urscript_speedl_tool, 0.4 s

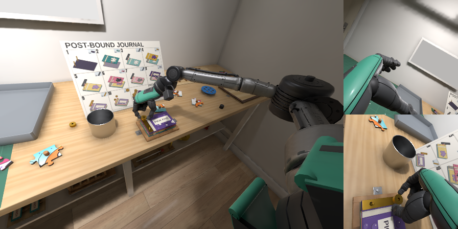R -59 381 416, 1 100 -2, -100 1 4, 13, tips 16 27 124, 15 67 125, 7 45 69, -10 42 62, -21 40 56. L -470 153 -114, 17 14 98, 89 41 -21, 96, tips 15 12 123, 21 -106 124, 4 -106 125, -13 -107 122, -28 -104 102. Base. Head -37 29. Camera 439, 10 64 76, 99 -15 0

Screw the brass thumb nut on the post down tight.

speedl(in_tool([0.000, 0.000, 0.001, 0.00, 0.00, 0.00]), a=5) # right
rq_move(252) # right
set_thumb([-0.028, 0.025, 0.000]) # right
set_index([0.029, -0.023, -0.001]) # right
set_middle([0.000, 0.000, 0.000]) # right
set_ring([0.000, 0.000, 0.000]) # right
set_little([0.000, 0.000, 0.000]) # right
speedl(in_tool([0.000, 0.000, 0.000, 0.00, 0.00, 0.00]), a=5) # left
rq_move(0) # left
set_thumb([0.000, 0.000, 0.000]) # left
set_index([0.000, 0.000, 0.000]) # left
set_middle([0.000, 0.000, 0.000]) # left
set_ring([0.000, 0.000, 0.000]) # left
set_little([0.000, 0.000, 0.000]) # left
set_base([0.000, 0.000, 0.000])
set_head([0.00, 0.00])
